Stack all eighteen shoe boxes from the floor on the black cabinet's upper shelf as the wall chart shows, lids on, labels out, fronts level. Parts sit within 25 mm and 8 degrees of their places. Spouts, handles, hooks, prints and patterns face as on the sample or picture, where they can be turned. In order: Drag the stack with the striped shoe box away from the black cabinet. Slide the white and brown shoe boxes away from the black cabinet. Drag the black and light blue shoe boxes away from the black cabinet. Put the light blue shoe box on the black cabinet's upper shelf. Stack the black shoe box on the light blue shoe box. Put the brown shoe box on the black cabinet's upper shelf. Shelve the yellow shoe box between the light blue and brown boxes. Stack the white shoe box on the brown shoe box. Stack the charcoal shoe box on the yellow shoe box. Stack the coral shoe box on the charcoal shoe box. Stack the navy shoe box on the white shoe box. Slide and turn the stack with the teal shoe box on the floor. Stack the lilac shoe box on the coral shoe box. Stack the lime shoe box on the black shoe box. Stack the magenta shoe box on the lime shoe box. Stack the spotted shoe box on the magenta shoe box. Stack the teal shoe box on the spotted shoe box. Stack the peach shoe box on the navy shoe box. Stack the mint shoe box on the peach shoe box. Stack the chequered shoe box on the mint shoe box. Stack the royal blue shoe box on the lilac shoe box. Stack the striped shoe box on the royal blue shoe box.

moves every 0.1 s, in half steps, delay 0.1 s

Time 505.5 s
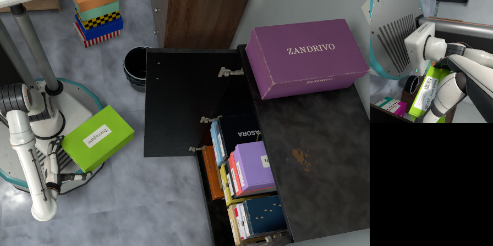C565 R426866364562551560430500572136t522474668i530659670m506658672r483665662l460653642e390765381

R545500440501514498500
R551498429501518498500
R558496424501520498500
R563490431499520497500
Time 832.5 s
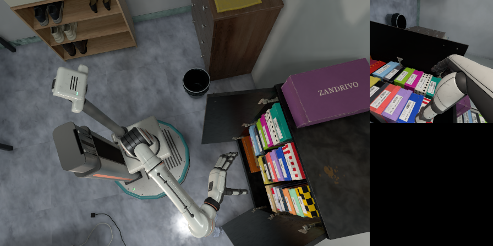C572 R545761270586544527470500596136t521484675i530649677m506649678r482650673l460647646e436720301

hold
hold
hold
hold
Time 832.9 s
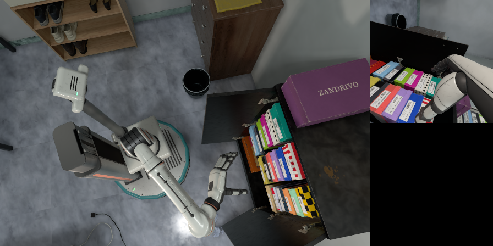C572 R545761270586544527470500595136t521484675i530649677m506649678r482650673l460647646e436720301

hold
hold
hold
hold
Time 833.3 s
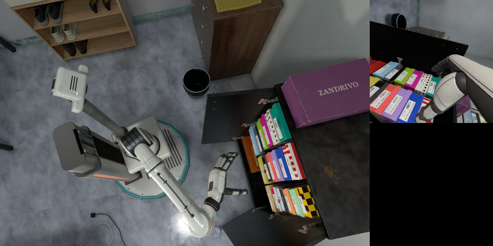C572 R545761270586544527470500595136t521484675i530649677m506649678r482650673l460647646e436720301

done
